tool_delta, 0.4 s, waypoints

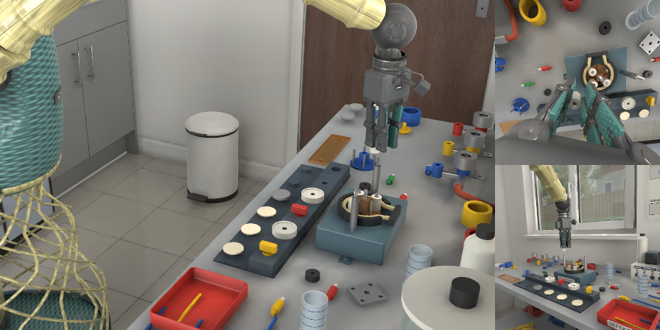R 279 549 1232, 1 100 -1, -78 0 -62, 20. Camera 747, 0 45 90, 100 -1 0

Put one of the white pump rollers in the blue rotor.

R408390528500500463495
